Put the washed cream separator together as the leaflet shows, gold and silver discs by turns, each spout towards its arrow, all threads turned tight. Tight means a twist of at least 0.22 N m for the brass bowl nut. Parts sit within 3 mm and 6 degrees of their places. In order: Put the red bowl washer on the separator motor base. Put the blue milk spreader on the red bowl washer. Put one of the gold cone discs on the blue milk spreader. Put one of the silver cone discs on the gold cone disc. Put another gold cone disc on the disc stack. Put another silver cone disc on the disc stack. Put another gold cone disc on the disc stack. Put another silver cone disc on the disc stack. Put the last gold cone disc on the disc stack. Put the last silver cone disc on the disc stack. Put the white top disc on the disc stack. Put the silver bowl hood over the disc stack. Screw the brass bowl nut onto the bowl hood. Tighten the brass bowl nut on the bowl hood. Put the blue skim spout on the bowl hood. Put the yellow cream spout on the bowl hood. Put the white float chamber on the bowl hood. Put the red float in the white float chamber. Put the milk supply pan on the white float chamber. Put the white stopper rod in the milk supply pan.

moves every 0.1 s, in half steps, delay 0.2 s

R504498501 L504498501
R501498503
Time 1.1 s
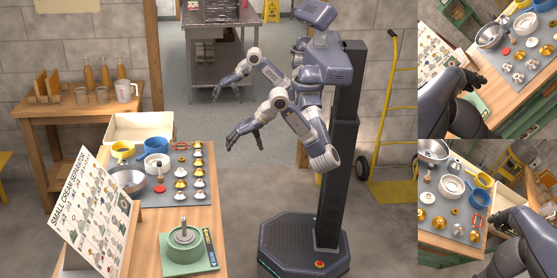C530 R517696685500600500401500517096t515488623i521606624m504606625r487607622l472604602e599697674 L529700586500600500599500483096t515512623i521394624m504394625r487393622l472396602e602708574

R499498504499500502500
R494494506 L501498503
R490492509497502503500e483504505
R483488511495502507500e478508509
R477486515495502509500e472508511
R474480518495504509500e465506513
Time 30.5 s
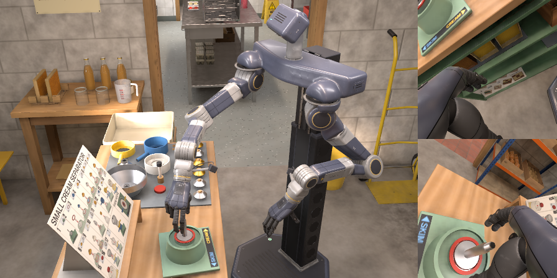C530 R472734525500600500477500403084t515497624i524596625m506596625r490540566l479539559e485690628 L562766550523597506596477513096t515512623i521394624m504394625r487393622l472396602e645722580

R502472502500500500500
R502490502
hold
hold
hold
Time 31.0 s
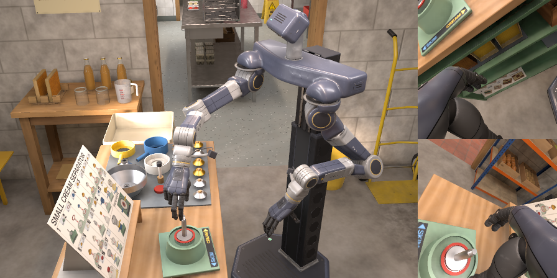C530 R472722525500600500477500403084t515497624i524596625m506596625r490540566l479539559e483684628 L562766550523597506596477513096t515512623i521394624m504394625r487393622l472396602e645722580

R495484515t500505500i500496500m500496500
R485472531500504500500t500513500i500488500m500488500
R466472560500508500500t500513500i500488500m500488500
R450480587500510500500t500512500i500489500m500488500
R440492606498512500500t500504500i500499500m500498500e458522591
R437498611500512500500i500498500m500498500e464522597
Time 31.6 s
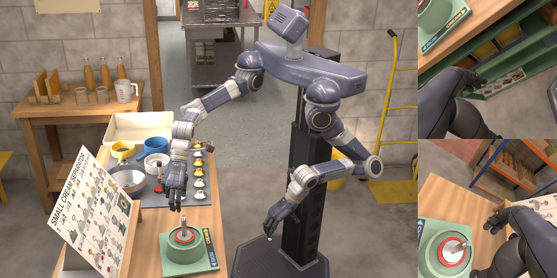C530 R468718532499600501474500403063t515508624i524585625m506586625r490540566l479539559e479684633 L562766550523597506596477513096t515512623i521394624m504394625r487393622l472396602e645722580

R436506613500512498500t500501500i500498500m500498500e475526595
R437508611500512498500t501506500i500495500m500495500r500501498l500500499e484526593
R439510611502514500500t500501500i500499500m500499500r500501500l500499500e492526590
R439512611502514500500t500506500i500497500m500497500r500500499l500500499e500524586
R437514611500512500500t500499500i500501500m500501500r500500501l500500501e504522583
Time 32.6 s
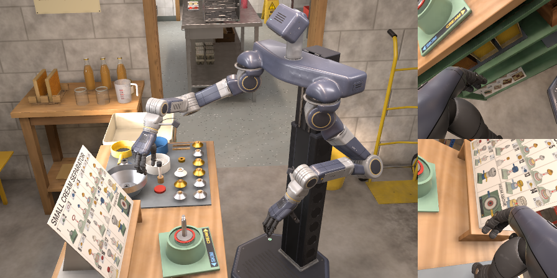C530 R432723594500600499451499413050t515515624i524579626m506580625r490540566l478539560e475700685 L562766550523597506596477513096t515512623i521394624m504394625r487393622l472396602e645722580

R438524607500512500500e521508552
R440526608500514500500e523510546
R440528608500514500500e520508539
R440532606500512500500e517506532
R440536604502512500500
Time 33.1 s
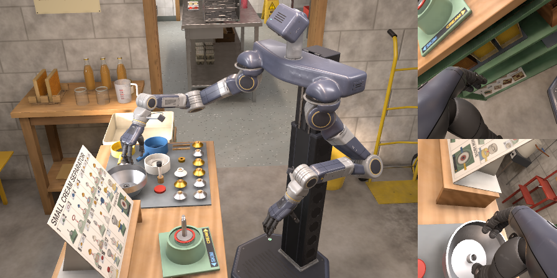C530 R416729620500600500442500419050t515514624i524580626m506580625r490540566l478539560e479702697 L562766550523597506596477513096t515512623i521394624m504394625r487393622l472396602e645722580

R443540600502512500500
R450546589500510502500
R460550571500508502500
R479548540
R495542513502502500500
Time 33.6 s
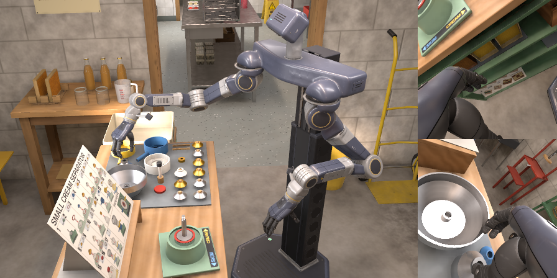C530 R400740647500600499433500426050t515514624i524580626m506580625r490540566l478539560e483704703 L562766550523597506596477513096t515512623i521394624m504394625r487393622l472396602e645722580

R502524502
hold
hold
hold
hold
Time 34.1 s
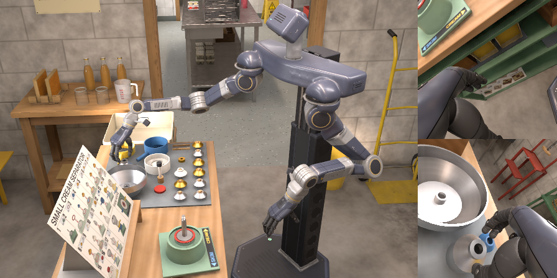C530 R397749653500600500432500427050t515514624i524580626m506580625r490540566l478539560e484706702 L562766550523597506596477513096t515512623i521394624m504394625r487393622l472396602e645722580

R503498497
R505498495
hold
hold
hold
R502508500t500502500i500499500m500499500e500498502
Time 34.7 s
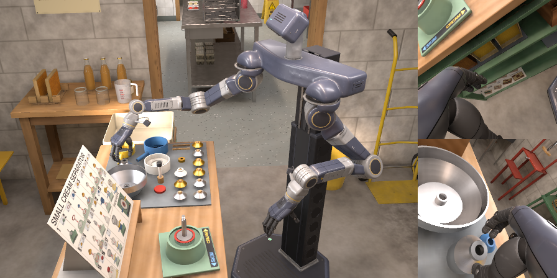C530 R397749652500600500432500427050t515514624i524580626m506580625r490540566l478539560e484706702 L562766550523597506596477513096t515512623i521394624m504394625r487393622l472396602e645722580

R502518500t500506500i500497500m500497500r500500499l501500499e502502500
R502518500t500503500m500496500r500499500l501500500e502504498
R502514498t500503500m500498500r500499500
Rt500507499i499496499m500496499r500500498l500500498
R502502500t499500500i500498500m500499500r500501500l500499500
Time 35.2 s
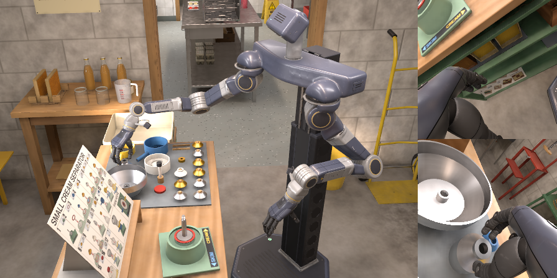C530 R397753652500600500431500427044t515518624i524577626m506576625r490540566l479539559e485707702 L562766550523597506596477513096t515512623i521394624m504394625r487393622l472396602e645722580

Rt500498500l500500501
Rl500500501
Rt500504500i500496500m500496500r500500501
Ri500495500m500495500
Ri500495500m500495500
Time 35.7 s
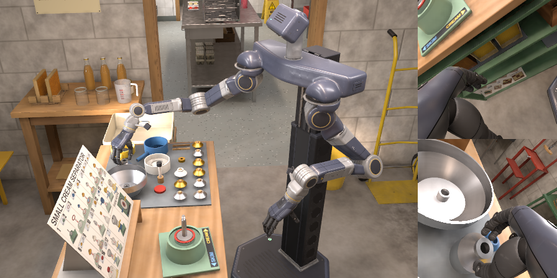C530 R397754652500600500432500427039t515520624i524574626m506574625r490541566l479539560e485707702 L562766550523597506596477513096t515512623i521394624m504394625r487393622l472396602e645722580

Rt500504500i500495500m500495500
Ri500495500m500495500
Rt500499500i500494500m500499500
R502498500t500503499i500498499m500498499
Rt501511498i499496499m500495498r500500498l500500498
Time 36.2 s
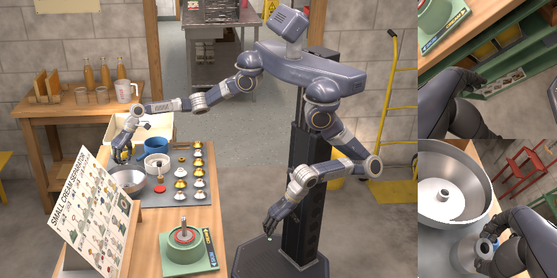C530 R397754652500600500432500427029t515523624i524567626m506568626r490540566l479539560e485707702 L562766550523597506596477513096t515512623i521394624m504394625r487393622l472396602e645722580

Rt502519495i499493498m500492497r500500497l501500497
Rt502521494i499491497m500490496r500500497
Ri499490497m499489496r500500497l501501497
Rt502519495i498490497r500500497
Rt502516496i498492498m500491497r500500497l500500498
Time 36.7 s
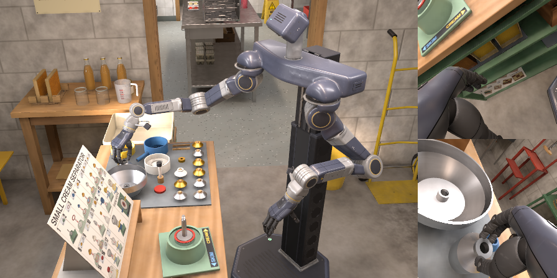C530 R397753652500600500432500427026t515526624i524566625m506568625r490540563l479539556e485707702 L562766550523597506596477513096t515512623i521394624m504394625r487393622l472396602e645722580

Rt502513497i499493498m500492498r500500497l500500498
Rl500500498
Rr500501497l500501498
Rl500501498
hold
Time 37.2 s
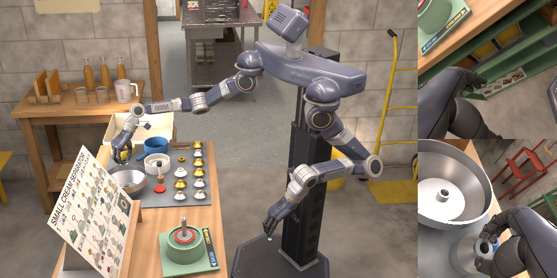C530 R397753652500600500432500427027t515525624i524566625m506567625r490540558l479540553e485707702 L562766550523597506596477513096t515512623i521394624m504394625r487393622l472396602e645722580

Rt502514497r499501499l500501499
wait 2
R502500502r500502499
hold
Rt502515496
R502500500t502518495i498492498m500491497
R504490501t502520494i498490497m500490496
R504468501
R517442508t501513497i499493498m500493498
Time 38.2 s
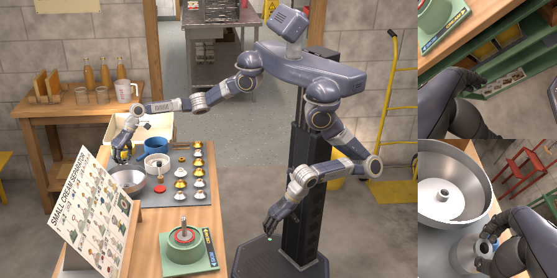C530 R397753652500600500432500427026t515525624i524566625m506567625r490543556l478542551e485707702 L562766550523597506596477513096t515512623i521394624m504394625r487393622l472396602e645722580

R541418519t501514497i499492498
R566414533
R587422544t502517496i499491498m499492497e550506560
R600434549t502519495i498490498m499491497e560512560
R607440546t502520494i498489497e563514551
